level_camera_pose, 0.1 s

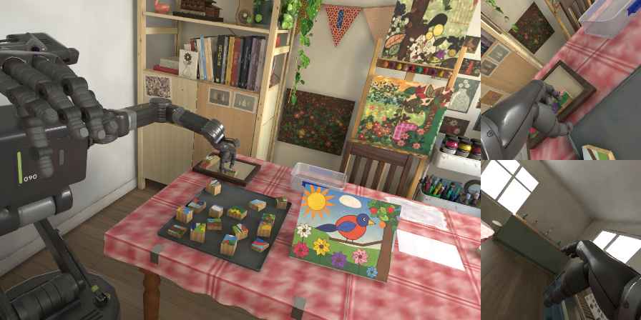R -160 151 320, 56 77 -31, 70 -63 -32, 96, tips 15 -12 123, 21 106 124, 4 106 125, -13 107 122, -28 104 102. L 17 629 1297, 1 100 1, -54 1 -84, 34, tips 15 -13 125, 15 -80 125, 6 -44 74, -10 -40 66, -21 -39 59. Base. Camera 702, 5 41 91, 99 -12 0
R460538330556577469570437468096t500500500i500500500m500500500r500500500l500500500 L504657574501600501446501416034t500500500i500500500m500500500r500500500l500500500 B500500500

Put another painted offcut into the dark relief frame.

L497657559500600500428500430034t500501500
